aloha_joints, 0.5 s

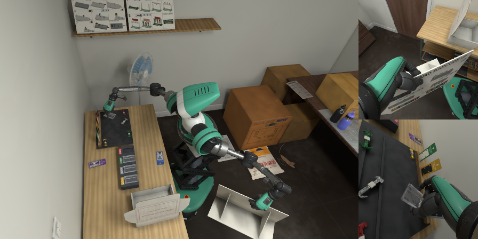R joints 37 75 -23 67 104 -66 -69, 512 -562 82, 11 -14 -98, 73 68 -1, 36, tips 15 12 124, 15 82 126, 6 43 70, -10 41 63, -22 39 57. L joints -60 33 111 82 102 -114 -15, -16 624 228, 4 -56 -83, -83 -47 28, 0, tips 15 -39 124, 20 -52 126, 5 -52 125, -13 -49 121, -27 -48 109. Torso joints 227. Base. Camera 752 961 1553, -37 -60 -71, -88 46 7
[-1.043, 0.568, 1.942, 1.438, 1.774, -1.997, -0.253, 0.00, 0.015, -0.039, 0.124, 0.020, -0.052, 0.126, 0.005, -0.052, 0.125, -0.013, -0.049, 0.121, -0.027, -0.048, 0.109, 0.644, 1.306, -0.395, 1.178, 1.810, -1.148, -1.196, 0.37, 0.015, 0.012, 0.124, 0.015, 0.082, 0.126, 0.006, 0.043, 0.070, -0.010, 0.041, 0.063, -0.022, 0.039, 0.057, 0.227, 0.000, 0.000, 0.000]

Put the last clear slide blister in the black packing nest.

[-1.046, 0.570, 1.947, 1.436, 1.777, -2.000, -0.252, 0.00, 0.018, -0.068, 0.110, 0.019, -0.031, 0.116, 0.005, -0.049, 0.124, -0.012, -0.044, 0.119, -0.027, -0.048, 0.109, 0.877, 1.144, -0.522, 1.373, 1.641, -1.253, -1.025, 0.34, 0.015, 0.015, 0.124, 0.015, 0.080, 0.126, 0.006, 0.043, 0.071, -0.010, 0.041, 0.063, -0.021, 0.039, 0.057, 0.225, 0.000, 0.000, 0.000]
